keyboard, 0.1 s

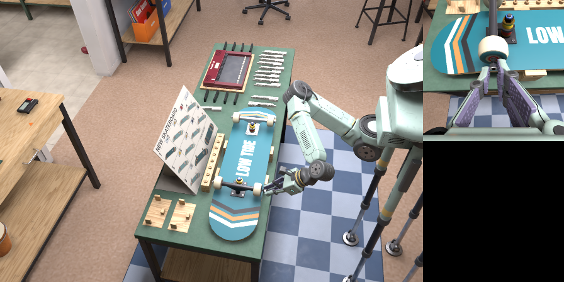R 148 1230 885, -69 70 19, 27 0 96, 12. Base. Camera 1346, -5 72 69, 100 7 0

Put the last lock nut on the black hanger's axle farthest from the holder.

> a2 w1 x12
